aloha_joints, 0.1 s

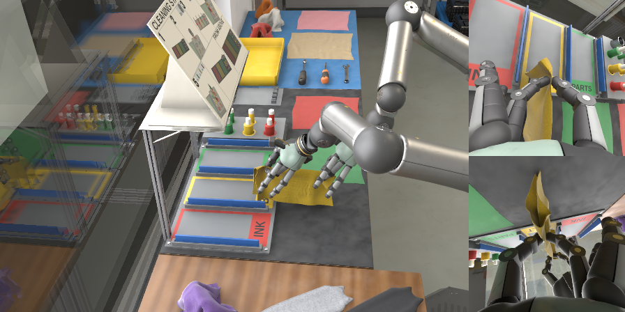R joints 121 9 -114 119 -58 -23 102, 543 54 108, 62 23 -75, -17 97 15, 0, tips 0 -13 145, 23 89 139, 0 4 147, -23 90 139. L joints 116 27 -117 103 -53 -23 -89, 697 93 133, 70 -9 -70, 18 -93 31, 0, tips 0 16 146, 23 -87 141, 0 -2 147, -23 -78 145. Torso joints 604. Base. Camera 316 1312 1097, 30 -76 -58, -94 -33 -7
[2.022, 0.475, -2.035, 1.806, -0.923, -0.405, -1.546, 0.00, 0.000, 0.016, 0.146, 0.023, -0.087, 0.141, 0.000, -0.002, 0.147, -0.023, -0.078, 0.145, 2.119, 0.151, -1.995, 2.075, -1.006, -0.402, 1.777, 0.00, 0.000, -0.013, 0.145, 0.023, 0.089, 0.139, 0.000, 0.004, 0.147, -0.023, 0.090, 0.139, 0.604, 0.000, 0.000, 0.000]

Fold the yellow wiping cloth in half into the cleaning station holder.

[2.035, 0.481, -2.030, 1.835, -0.938, -0.415, -1.527, 0.00, 0.000, 0.005, 0.142, 0.023, -0.088, 0.140, 0.000, 0.012, 0.140, -0.023, -0.077, 0.146, 2.132, 0.148, -1.986, 2.098, -1.020, -0.406, 1.803, 0.00, 0.000, -0.009, 0.144, 0.023, 0.088, 0.140, 0.000, -0.002, 0.144, -0.023, 0.094, 0.136, 0.604, 0.020, 0.002, 0.000]
